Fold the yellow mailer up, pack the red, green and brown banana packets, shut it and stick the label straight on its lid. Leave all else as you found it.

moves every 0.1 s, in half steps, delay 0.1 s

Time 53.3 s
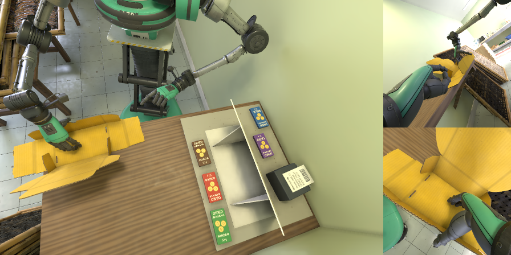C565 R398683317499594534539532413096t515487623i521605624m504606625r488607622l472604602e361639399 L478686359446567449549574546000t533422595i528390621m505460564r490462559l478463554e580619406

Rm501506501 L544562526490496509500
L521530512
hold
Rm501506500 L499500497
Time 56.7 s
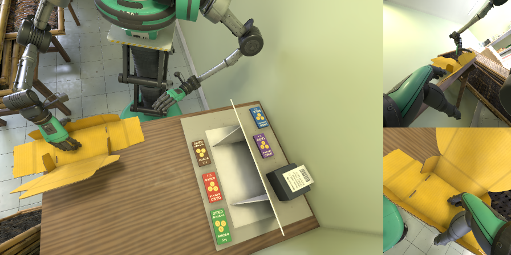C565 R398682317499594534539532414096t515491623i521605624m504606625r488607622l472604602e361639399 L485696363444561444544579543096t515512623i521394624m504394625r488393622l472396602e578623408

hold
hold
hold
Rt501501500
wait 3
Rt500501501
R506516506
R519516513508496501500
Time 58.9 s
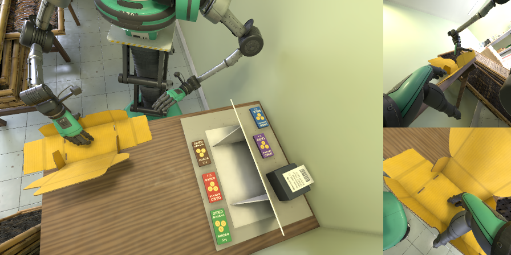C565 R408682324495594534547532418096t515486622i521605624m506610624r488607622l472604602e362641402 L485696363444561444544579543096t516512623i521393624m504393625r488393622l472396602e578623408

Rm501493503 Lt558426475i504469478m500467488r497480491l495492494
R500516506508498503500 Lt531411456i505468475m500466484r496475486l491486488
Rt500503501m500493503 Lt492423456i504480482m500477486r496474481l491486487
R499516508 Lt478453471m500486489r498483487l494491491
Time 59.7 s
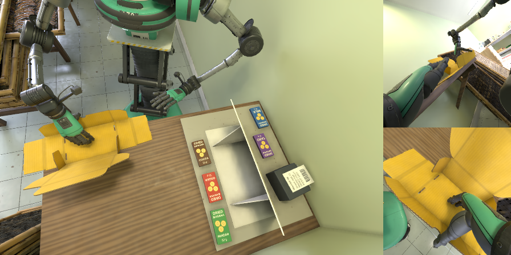C565 R408682324495594533548531418096t515487623i521605624m506608625r488607622l472604602e362641401 L485696363444561444544579543024t558399577i527363605m504358612r483362604l461378586e578623408

Lt478520515i502518511m501591449r507598465l516582490
Lt479513508i502513506r505565439l515569459
Lt488509505i501506502m500509468l511531454
Rt501502501m499492501 Lt494503501i500503501l504503473
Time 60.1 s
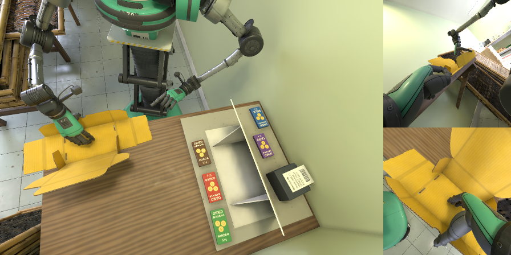C565 R408682324495594533548531418096t514488623i521605624m505608625r488607622l472604602e362641401 L485696363444561444544579543000t535418594i529389622m505460571r490464570l477463571e578623408

Rm499491501 Lt499503500i500499499m500499494r500499494l501499492
Rt502503501 Lt500502500l501499497
Rt502505501m498494502 L498492480508496496500t500501499i500497498
L497482453517490487500i500497498l500500499
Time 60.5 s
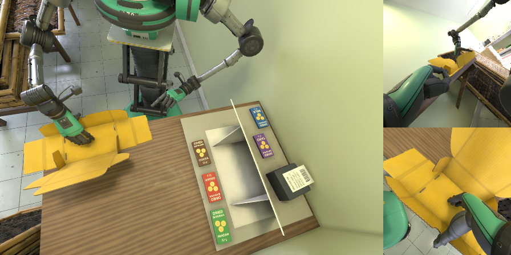C565 R408683324495594534548532419096t515487623i521605624m505604625r488607622l472604602e362641401 L485696362444562444544579544000t533422595i528393624m505460564r490462559l478462555e578623408

R498516506t501505501 L495472433524486481500i501497498
Rm499496502 L496470431527486477500i501496497
L496470431526486479500i501496497
Rm499498502 L495472433526486479500i500496497
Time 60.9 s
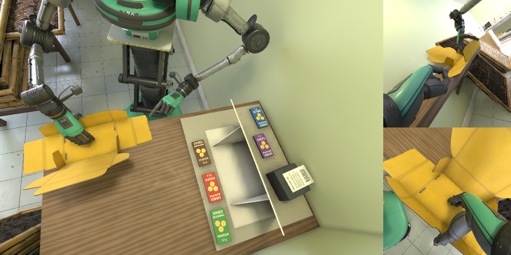C565 R408683324495594534549532419096t516490623i521605624m504604625r488607622l472604602e362641401 L485691349459577452549563560000t533422594i528394624m505460564r490462559l478463555e581618406

Rt501502500 L495474433526486479500i500496497
Rm499499501 L495474435525486481500i500496497
L491480434527486482500i501496497
Rt500502500m499500501 L488492430527484482500i501496497e477506437
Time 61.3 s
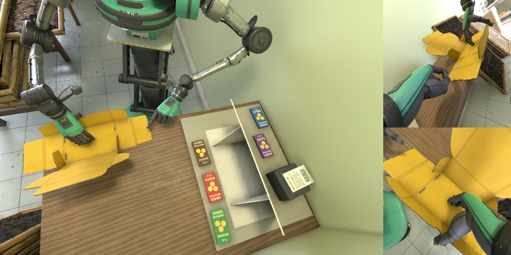C565 R408683324495594534549532419096t516491623i521605624m504604626r488607622l472604602e362641401 L485686336475590464549544575000t533422594i528394624m505460564r490462559l478463554e580616401

Rt500501500 L484502429527484482500i501496497
Rm499501501 L480510430529484483500i500497497
Rm499502501 L479516444525486488500
L484524471513492492500i500503500
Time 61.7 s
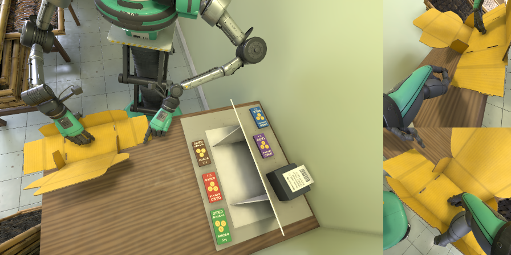C565 R408683324495594534548532418096t516492623i521605624m504604625r488607622l472604602e362641401 L481687321489598481544522587000t533422594i528392623m505460564r490462559l478463554e573619387

Rm499503501 L492532493506496496500i500498499
L493532502
R496516505m499504501 L493524508
Rt499497501 L492514516
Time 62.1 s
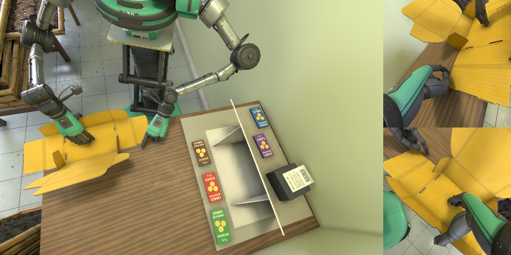C565 R408683324495594534548532418096t516492623i521605624m504604625r488607622l472604602e362641402 L479693320492599485543517589000t533422594i528390621m505459564r490462559l478463554e568622382

Rt499496500m499505501 L489508526500498500500i501501500
L488506528500494500500
L490504530503492499500i502505502
Rm500506500 L492504529503490499500
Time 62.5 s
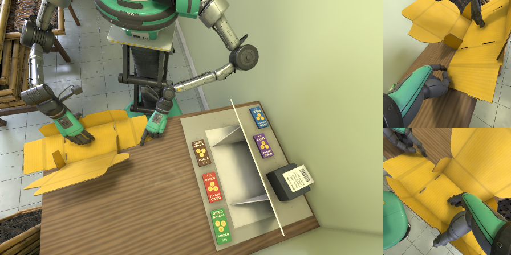C565 R408683324495594534548532418096t515487623i521605624m504604626r488607622l472604602e362641401 L478693325492598483540519590000t533422594i528387620m505459564r490462559l478463554e568625384

L492504531502490501500
Rm499508499 L490504530502490501500i502507503e495510502
R497516503 L490502530501490498500i502508503
R497514503m498510499 L488502530501490498500i502509503
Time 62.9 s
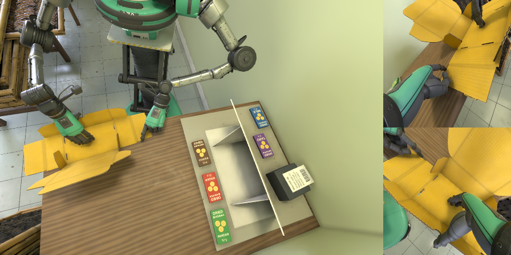C565 R408683325495594534548532419096t514486622i521605624m505602626r488607622l472604602e362641402 L476693330494598483532518593000t533422594i528385619m505460564r490462559l478463554e567627385

Rt501502501m498511499 L488504528503492499500i502510504
Rt501503501m498512499 Li502510504
Rm498513499 L497504508502500501500i502511504
Rt500501500m497514498
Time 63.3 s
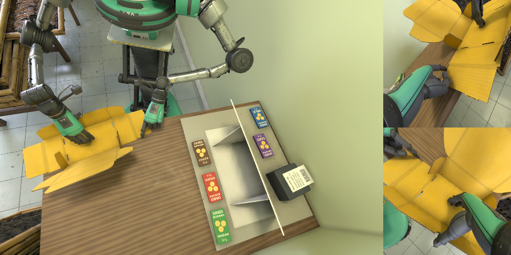C565 R408683325495594534548533419096t515488623i521605624m505602626r488607622l472604602e362641401 L475693334495598482527519595000t533422594i529387620m505460564r490462559l478463554e566630386

hold
Rt500499500m497515498 Li501511503
R497504503m497516497 L496484501503506499500
R494484506m497517497 L491448495503514499500i501512503
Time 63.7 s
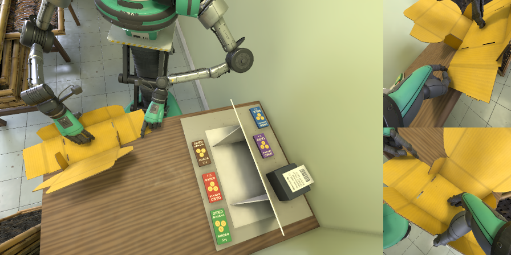C565 R408682325495594535548533419096t515488623i521605624m504603626r488607622l472604602e362641401 L475693334494598482527519595000t533422594i529389621m505459564r490462559l478463554e566630386

R489466507500498500500 L482418492498524499500
R482452504488496498500m501499500 L472408497497532501500i499496499e517454481
R475454504479496495500m502490502 L458418500497536501500i499492498e503462472
R470462500470494494500m502489502 L438436496500534500500i499492498
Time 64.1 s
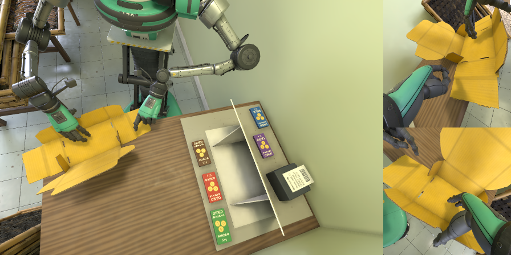C565 R405675326495595529550528418096t515488623i521605624m502616624r488607622l472604602e359640403 L470676333491598482544520588000t533422594i530397623m505460564r490462559l478463554e569623383

R469472498467492493500m501492501 L420458485503530499500i499495499
R466476495465492490500 L409476475505526498500
R466482495467494486500 L407490470506522496500
R463488496467494485500 L409498471506520496500e421504439
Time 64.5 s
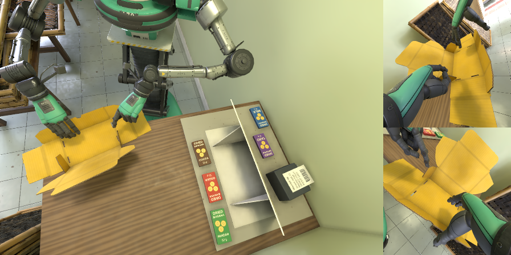C565 R400670325499600508555508417096t515488623i521605624m503607625r488607622l472604602e352637414 L456669331489598486560518578000t533422594i529390622m505460564r490462559l478463554e560622373

R465498498469494481500 L417508472506518496500
R468506500469496479500 L426520470506516496500
R475518500472498478500 L437534474506512496500
R487534502472500478500 L450546479506510496500
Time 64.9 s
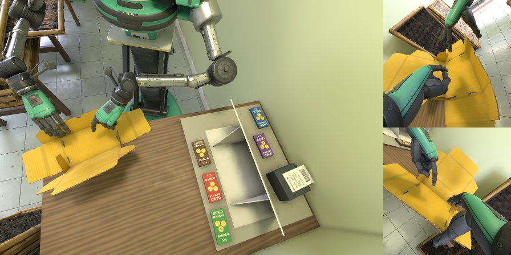C565 R392669323514597482557477421096t515488623i521605624m504606625r488607622l472604602e348635428 L436671324492599493572511569000t533422594i529390622m505460564r490462559l478463554e543623361

R493534502476500483500 L465562484503506497500
R497518501 L482578492501504498500
L494576498
R502500501500500500500 L500554500500500500500e491516508
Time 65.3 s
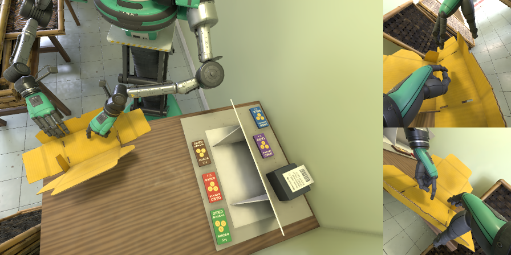C565 R391674323523592469555462426096t515488623i521605624m504606625r488607622l472604602e351639436 L429685322495600495575507565000t533422594i529390622m505460564r490462559l478463554e533627360

L504534501
L503522503
L505522504
L505526504
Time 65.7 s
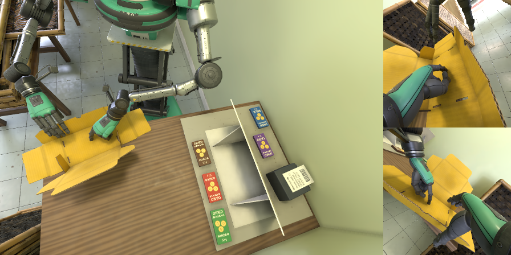C565 R391674323523592469555461426096t515488623i521605624m504606625r488607622l472604602e351639437 L429691322493600495575509565000t533422594i528388621m505460564r490462559l478463554e532630361

R504502489500502500500 L504526501i501503501
R510504472500504500500 L504524501
R514504460501506498500 Li501506502
R517502457501508498500 Li501507502
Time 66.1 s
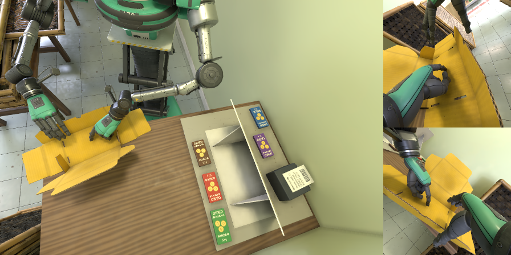C565 R393674320523592469553461425096t515488623i521605624m504606625r488607622l472604602e352640434 L429692322491599493575511565000t533422594i528385619m505460564r490462559l478463554e533631362

R518500460504510501500
R517500462507514504500 Li501506502
R515500463507514504500t500501500 L502520501i501510504
R513502462505512504500 Li501511505
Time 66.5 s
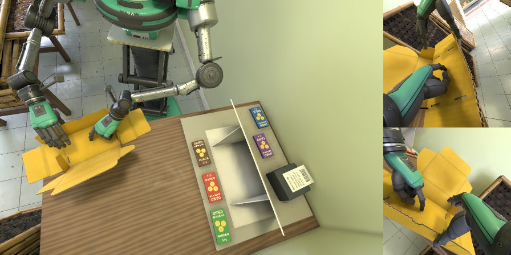C565 R397674312519594470547465419096t515486623i521605624m504606625r488607622l472604602e355643427 L429692322491599493575512565000t533422594i529386619m505460564r490462559l478463554e533631363

R511502462503510503500 Li501512505
R510500463504508501500t500503501 Li501511504
R508500471502506501500 Li501510504
Rt499506502 Li501510504
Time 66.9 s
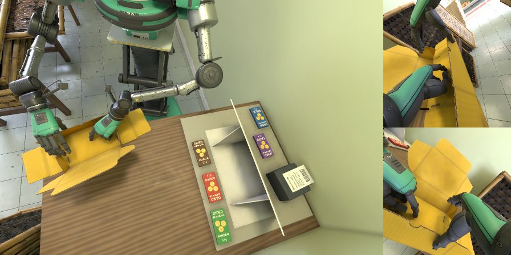C565 R399674305515595473542469415096t516482621i521605624m504606625r488607622l472604602e360646419 L429692322490599493575512565000t533422594i529387620m505460564r490462559l478463554e533631363

R501498492t499509503 Li501510504
Rt499511504 Li501512504
R499500496t499512504
R500500494t498513504 Li501513504
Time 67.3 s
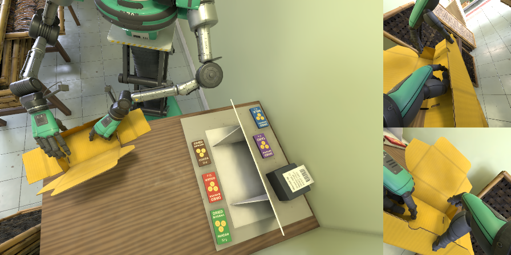C565 R399674304514595472541469415096t516482621i521605624m504606625r488607622l472604602e361646418 L429691322490599493575512565000t533422594i529387620m505460564r490462559l478463554e533631363

R504500482511494499500t498513504 Li501513505
R508500469524486498500t498514504 Li501514505
R509498463527486496500
R503498465522488497500t499514504 Li501513504
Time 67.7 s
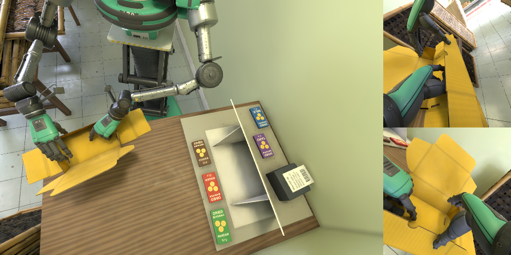C565 R400674301517597484546478414096t515485622i521605624m504606625r488607622l472604602e361645411 L429691322490599492574512566000t533422594i529388621m505460564r490462559l478463554e533631363

R496500475515492499500
R487500483508496501500 Li500513504
R487504487511500506500t498509502 Li500514504
R494512492516500510500t496507501 Lt500501500
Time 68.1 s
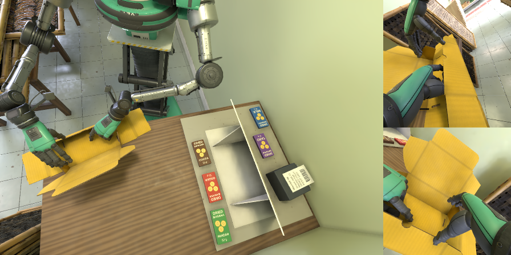C565 R399674297517598495549487414096t517491624i521605624m504606625r488607622l472604602e363642401 L429691321490599493575512565000t532422594i530388621m505460564r490462559l478463554e533631363

R498516493520498511500t496505501
R500516494520498511500t495504501 Li499515504
R499512502516500510500t495503500
R495510513511500506500r499500500 Li499516504
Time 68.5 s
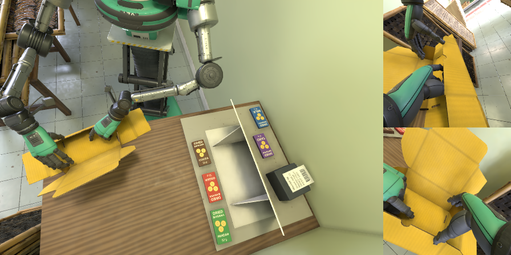C565 R399676297509599509550503413096t516491624i521605624m504606625r489607622l471605602e365639394 L429691321490599493575512565000t532422594i529389621m505459564r490462559l478463554e533631363

R494508519508500503500t496502500 Lt501500501i499516505
R494508523506498502500
R494508523506498502500t500500501r498500500l502500500 Li499516505
R494508523t499500500
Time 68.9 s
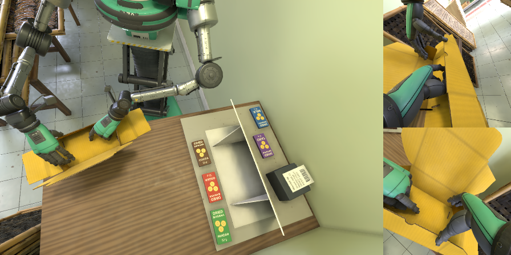C565 R398676301506599513550509414096t511491624i521605624m504606625r488607622l471605602e364638395 L429691321490599493575512565000t533422595i529389621m505460564r490462559l478463554e533631362

R492506523504500501500t502500500 Lt499500499i499517505
R492506523504500501500t503499500
R492506523506500502500t504499500l502499501
R493504521506500502500t504500500
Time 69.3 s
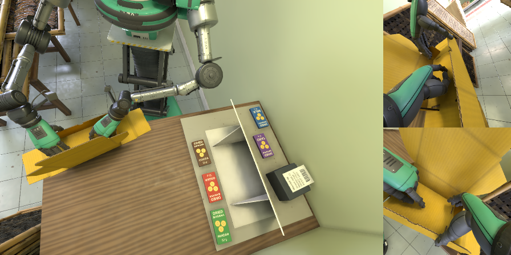C565 R397677307505599516550512414096t512489623i521605624m504606625r488607622l471605602e361639398 L429691321490599493575512565000t532422594i529389621m505460564r490462559l478463554e533631362

R495504513506500502500t503500500r499499500l502498501 Li500517504
hold
Rt502500500l502498501
hold
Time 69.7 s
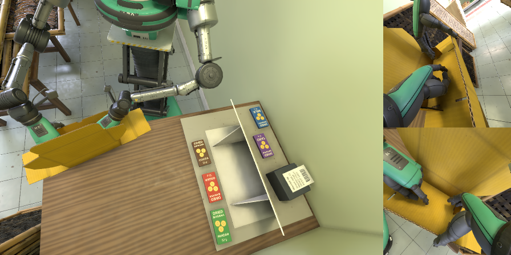C565 R397678309503598519550515414096t515488623i521605624m504606625r488607621l472605602e360639399 L429691321490599493575512565000t532422594i529390621m505460564r490462559l478463554e533631362

Rt501501500r498500500l502498501
R498506499507502504500t501502501l502498501
R498514499518502508500 Li499517505
R498522499526500511500t500503501l503497501
R498524499527500513500l503498501
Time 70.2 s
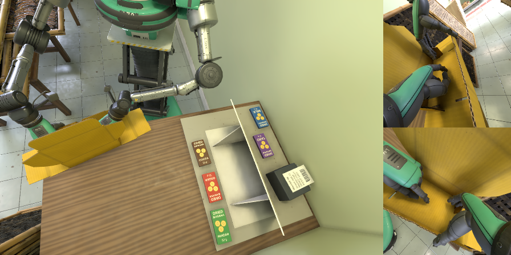C565 R396679310500596526548523416096t516488623i521605624m504606625r488606622l471604603e361638397 L429691321490599493575512566000t532422594i529389621m505460564r490462559l478463554e533631362

R498518499522500510500t500504500l503497501 Li500518505
R498514499l504497502
R497516501t500503500l504499501 Li500519505
R496518501t499503501l504498501
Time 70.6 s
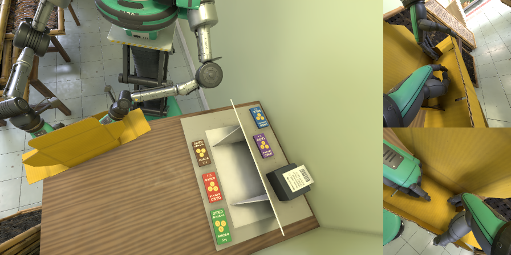C565 R396679310495594534547533418096t516490623i521605624m504606625r489606621l471603603e364636391 L429691322490599493575512566000t532422594i529389621m505460564r490462559l478463554e533631362

Rr497501500l504500500
Li500520505
Rr496500500l504501499
Rt499502500
hold
R497518501l505501499
Rr495500501l505502499 Li499521505
Rt500502501
